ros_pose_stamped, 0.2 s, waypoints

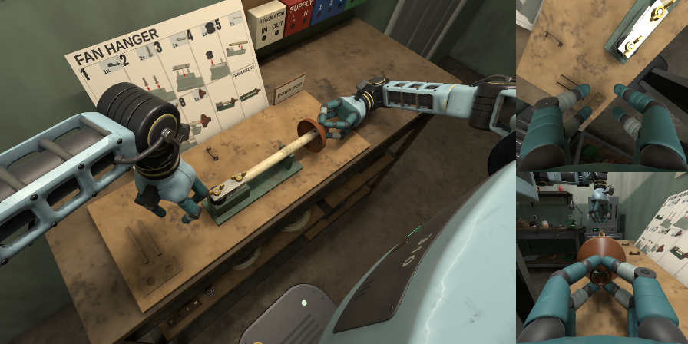R 409 -283 84, 2 100 0, 100 -2 0, 0, tips 20 -7 129, 19 7 129, -19 7 130, -19 -9 130. L 411 126 158, 0 0 -100, -81 -59 0, 30, tips 19 23 131, 19 -23 131, -19 -23 131, -19 23 131. Base. Camera 161 178 625, 39 -38 -84, -65 -76 5
right_pose: {position: {x: 0.4091, y: -0.2832, z: 0.0840}, orientation: {x: -0.505, y: -0.494, z: -0.506, w: 0.494}}
right_gripper: {position: 0.0000}
right_thumb: {thumb_x: 0.0199, thumb_y: -0.0075, thumb_z: 0.1295}
right_index: {index_x: 0.0186, index_y: 0.0071, index_z: 0.1291}
right_middle: {middle_x: -0.0186, middle_y: 0.0070, middle_z: 0.1296}
right_ring: {ring_x: -0.0186, ring_y: -0.0091, ring_z: 0.1301}
left_pose: {position: {x: 0.4112, y: 0.1257, z: 0.1580}, orientation: {x: 0.891, y: -0.454, z: 0.000, w: 0.000}}
left_gripper: {position: 0.0303}
left_thumb: {thumb_x: 0.0189, thumb_y: 0.0231, thumb_z: 0.1309}
left_index: {index_x: 0.0186, index_y: -0.0234, index_z: 0.1312}
left_middle: {middle_x: -0.0186, middle_y: -0.0228, middle_z: 0.1307}
left_ring: {ring_x: -0.0186, ring_y: 0.0228, ring_z: 0.1308}
base: {forward: 0.0000, left: 0.0000, turn_left: 0.000}

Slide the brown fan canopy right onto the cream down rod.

right_pose: {position: {x: 0.4086, y: -0.2793, z: 0.0841}, orientation: {x: -0.504, y: -0.494, z: -0.508, w: 0.494}}
right_gripper: {position: 0.0005}
right_thumb: {thumb_x: 0.0189, thumb_y: -0.0055, thumb_z: 0.1285}
right_index: {index_x: 0.0186, index_y: 0.0014, index_z: 0.1268}
right_middle: {middle_x: -0.0186, middle_y: 0.0021, middle_z: 0.1277}
right_ring: {ring_x: -0.0186, ring_y: -0.0030, ring_z: 0.1279}
left_pose: {position: {x: 0.4112, y: 0.1261, z: 0.1580}, orientation: {x: 0.891, y: -0.454, z: 0.000, w: 0.000}}
left_gripper: {position: 0.0294}
left_index: {index_x: 0.0186, index_y: -0.0226, index_z: 0.1304}
left_middle: {middle_x: -0.0186, middle_y: -0.0234, middle_z: 0.1304}
left_ring: {ring_x: -0.0186, ring_y: 0.0232, ring_z: 0.1309}
base: {forward: 0.0002, left: 0.0001, turn_left: 0.001}
